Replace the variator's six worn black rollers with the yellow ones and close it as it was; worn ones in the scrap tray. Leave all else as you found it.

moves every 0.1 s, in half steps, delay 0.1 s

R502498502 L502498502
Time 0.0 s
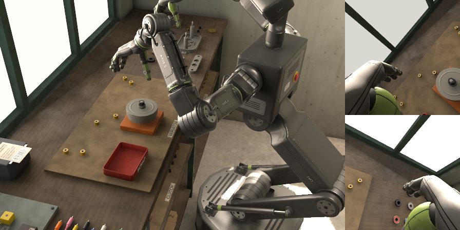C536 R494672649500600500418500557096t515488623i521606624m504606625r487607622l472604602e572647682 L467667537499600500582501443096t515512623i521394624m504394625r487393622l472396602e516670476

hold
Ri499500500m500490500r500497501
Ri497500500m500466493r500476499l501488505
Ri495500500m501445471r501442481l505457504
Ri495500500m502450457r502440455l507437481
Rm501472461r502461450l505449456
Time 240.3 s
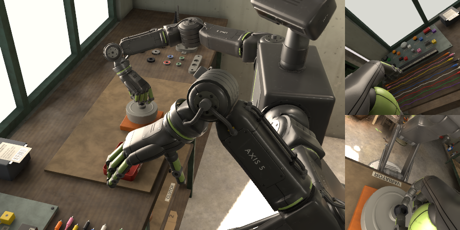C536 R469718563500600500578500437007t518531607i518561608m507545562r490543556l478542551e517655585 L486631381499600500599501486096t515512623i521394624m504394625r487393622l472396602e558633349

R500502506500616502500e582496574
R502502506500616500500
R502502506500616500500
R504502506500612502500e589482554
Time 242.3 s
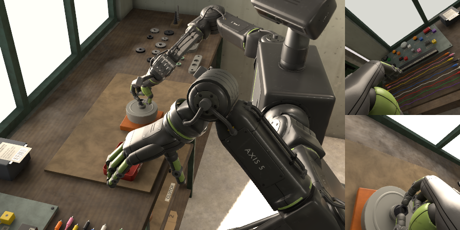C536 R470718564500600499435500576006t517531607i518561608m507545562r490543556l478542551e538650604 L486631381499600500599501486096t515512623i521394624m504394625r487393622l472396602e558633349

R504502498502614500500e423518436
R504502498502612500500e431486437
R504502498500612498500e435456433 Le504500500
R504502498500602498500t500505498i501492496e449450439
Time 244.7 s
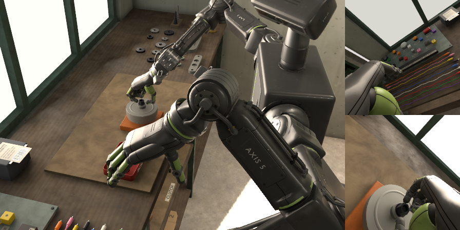C536 R470718564500600501401500515016t517525607i517569608m507544574r490540566l479539559e546641607 L486631381499600500599501486096t515512623i521394624m504394625r487393622l472396602e559632349

R498498502498440500500
R498498502498446500500
R498498504500448500500
R498498504500448500500e500506500
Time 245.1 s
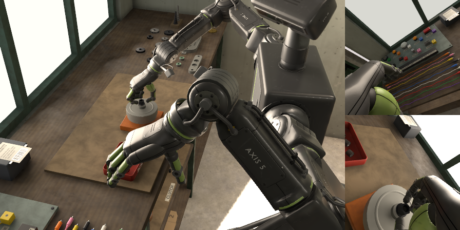C536 R470718564500600500405500469016t517525607i517569608m507544574r490540566l479539559e552640610 L486631381499600500599501486096t515512623i521394624m504394625r487393622l472396602e559632349

R498498502500448500500e498530502
R500500500500446500500
R502498500498446500500
R502498500498440500500
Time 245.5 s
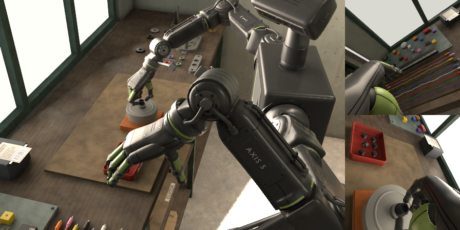C536 R469718565500600501424501435016t517525607i517569608m507544574r490540566l479539559e552644610 L486631381499600500599501486096t515512623i521394624m504394625r487393622l472396602e559632349

R500498498500428500500
R500500498500420500500
R500500498500408500500
R500498498500396500500
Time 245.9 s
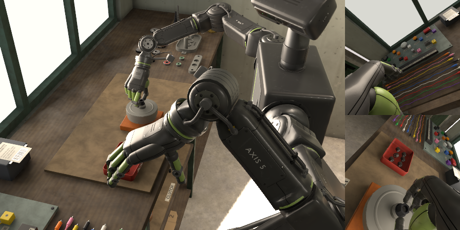C536 R469718564500600500469501405016t517525607i517569608m507544574r490540566l479539559e545649607 L486631381499600500599501486096t515512623i521394624m504394625r487393622l472396602e559632349

R502498498498390500500e409512442
R502498498498388500500
R502498498500388500500
R504498498502386500500e424496426
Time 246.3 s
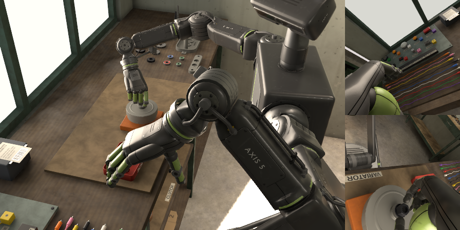C536 R469718563500600499557499418016t517525607i517569608m507544574r490540566l479539559e523653592 L486631381499600500599501486096t515512623i521394624m504394625r487393622l472396602e559632349

R504498500502388500500
R504496502502392500500t501502500i500498500
R504500502502412500500t501505500i501495500
R502498504502438500500e483486476
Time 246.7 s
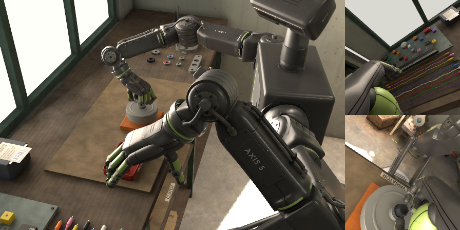C536 R470718563500600499597500475015t517526607i517568608m507544574r490540566l479539559e515652582 L486631381499600500599501486096t515512623i521394624m504394625r487393622l472396602e559632349

R502498504502466500500i500495500
R502498502502486500500i500495500
Rt500501499i500495500
Rt500499500i500499500
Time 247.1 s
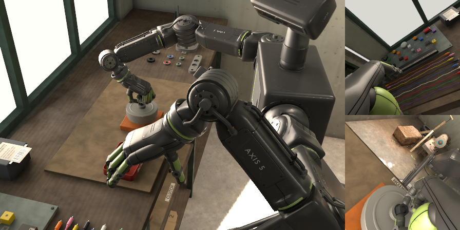C536 R470718563501600500600499497008t518530607i518562608m507544574r490540566l479539559e512651579 L486631381499600500599501486096t515512623i521394624m504394625r487393622l472396602e558633349

R500498502500508502500t500502498i501497498m500500499r500500499l500500499
R500498502500518502500t500506497i501494496m500500497r500500497l500500498
R500500504500544500500t501508496i502491495l501500497
R500500504500576500500m500500497r500500497
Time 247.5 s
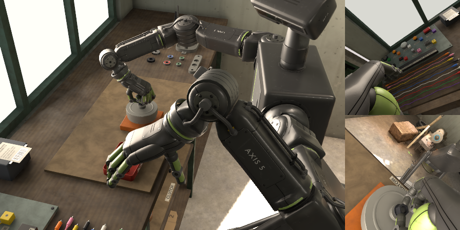C536 R470718563500600500599500487006t518531606i518562607m507544572r490540564l479539558e513651580 L486631381499600500599501486096t515512623i521394624m504394625r487393622l472396602e558633349

R500498504500598502500t501509497i502489495m500500497r500500497l501501497e531506543
R500500506500610502500m500500497r500500497
R502500506500614500500m500500497r500500497l500500498
R502500506500614500500m500500497r500500497l500500498e578496572
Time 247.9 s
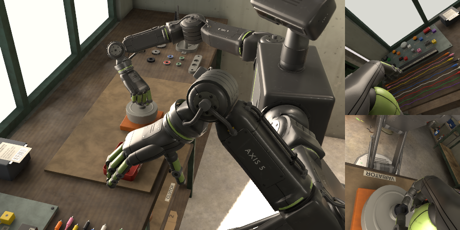C536 R469718563500600500564500423006t518532606i518562608m507544568r490540561l479540555e519653588 L486631381499600500599501486096t515512623i521394624m504394625r487393622l472396602e559632349

R502500506500614500500
R502500506500616502500m500500497r500501497l500501498e591484566
R504500506500610502500
R506500506500602502500
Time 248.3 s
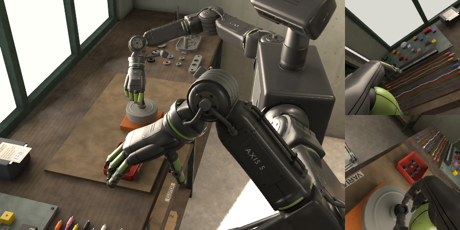C536 R469718564500600501475501403006t518532606i518562608m507544564r491541557l479540552e541650605 L486631381499600500599501486096t515512623i521394624m504394625r487393622l472396602e558633349

R506500504500592500500m500501498r499501499l500501499
R506500504500574500500e540472515
R506500502500562502500
R506500502500556502500t501508496r500502499l500501500
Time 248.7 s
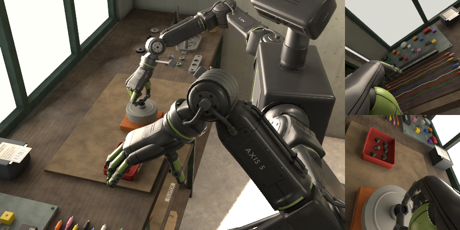C536 R469718564500600500429501429006t518532606i518562608m507545563r490542556l478541551e550647609 L486631381499600500599501486096t515512623i521394624m504394625r487393622l472396602e559633349

R506500502500556500500
R506500500500556500500e514502506
R506500500500556500500
R506500500500558500500
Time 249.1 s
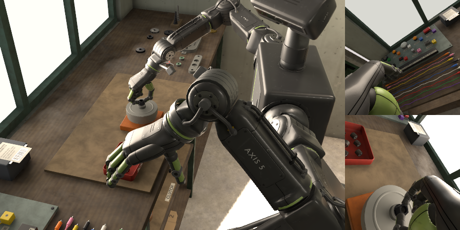C536 R469718565500600500407500464006t518532606i518562608m507545562r490543556l478542551e553644610 L486631381499600500599501486096t515512623i521394624m504394625r487393622l472396602e559632349

R506500500502562500500
R506500500502572500500
R506500500500582500500
R506500498500594500500
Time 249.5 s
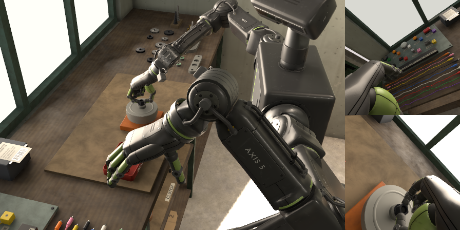C536 R470718565500600500401501514006t518532606i518562608m507545562r490543556l478542551e551646610 L486631381499600500599501486096t515512623i521394624m504394625r487393622l472396602e559632349

R504500498502606500500e417506460
R504500498502614500500
R504500498502616500500e409512442
R502500498502616500500
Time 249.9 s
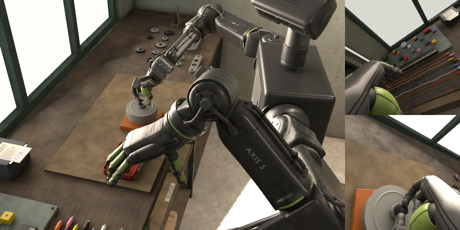C536 R470719564500600499441501581006t518532606i518561608m507545562r490543556l478542551e536648602 L486631381499600500599501486096t515512623i521394624m504394625r487393622l472396602e559632349

R502500498502616500500e427522436
R502500498502614500500e435502437
R502502498502610498500e443474437 Le504500500
R500500498502592500500t500504498i501495498e457464447
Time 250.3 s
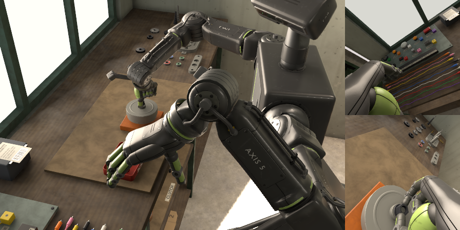C536 R470719564500600500522500597006t518532606i518562608m507545562r490543556l478542551e520651589 L486631381499600500599501486096t515512623i521394624m504394625r487393622l472396602e559632349

R500500500500568500500t500499500i500500501e471468461
R500500500500540500500t500497500i500502500 Le496502500
Rt500495501i499504500
Rt500493502i499507499m500499503r500498502l500499502
